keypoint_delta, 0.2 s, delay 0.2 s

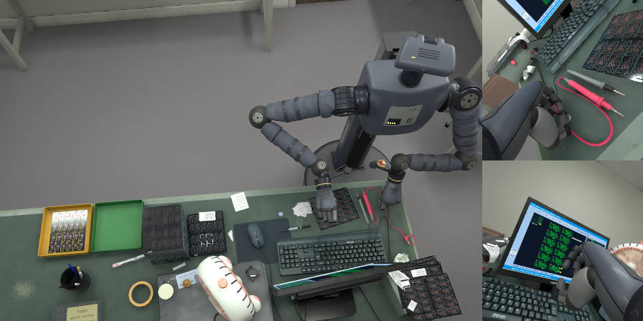R 313 1583 500, 23 71 -67, -11 -66 -74, 10, tips 18 29 106, 18 64 108, 6 44 74, -10 40 66, -21 39 59. L 562 1760 648, 0 100 0, 19 0 98, 1, tips 18 -35 106, 19 -57 107, 7 -45 62, -10 -42 56, -22 -41 51. Base. Camera 2531, -3 90 44, 100 3 0

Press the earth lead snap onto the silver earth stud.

R500500500500503503499497497t500500500i500499500m500500500r500500500l500500500 L504500503500500495502500504t501496498i501504498m500501501r500500500l500500500 B500500500
